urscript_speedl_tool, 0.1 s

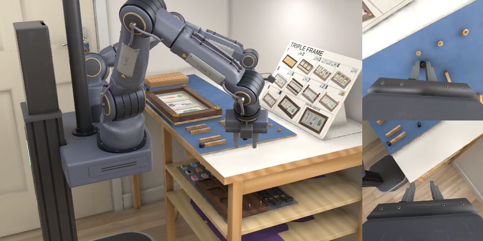R 169 530 1162, 6 88 47, 99 0 -13, 39. L 244 630 1647, 0 100 0, -13 0 -99, 15. Camera 653, -1 37 93, 100 3 0

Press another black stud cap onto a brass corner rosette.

speedl(in_tool([0.000, 0.000, 0.000, 0.00, 0.00, 0.00]), a=5) # right
rq_move(164) # right
speedl(in_tool([0.000, 0.000, 0.000, 0.00, 0.00, 0.00]), a=5) # left
rq_move(255) # left
